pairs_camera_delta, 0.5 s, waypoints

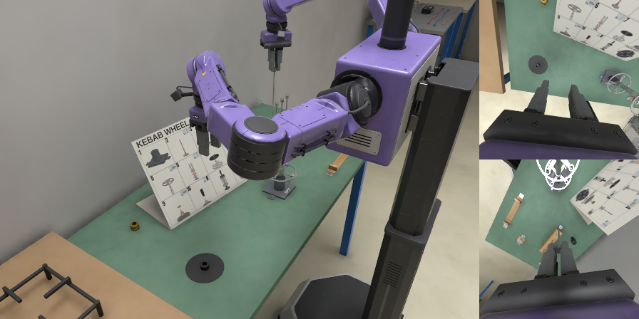R 121 -323 1363, 0 83 55, -96 15 -22, 12. L -78 -35 1036, 0 84 54, 56 -45 70, 40. Base. Camera 865, 0 -84 -55

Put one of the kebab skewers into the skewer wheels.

R: position x=-6 y=+71 z=-207 rotation rx=-0.2 ry=-20.7 rz=-13.5 grip=-12 | L: position x=+0 y=+0 z=+0 | base forward=+0 left=+0 turn_left=+0.0
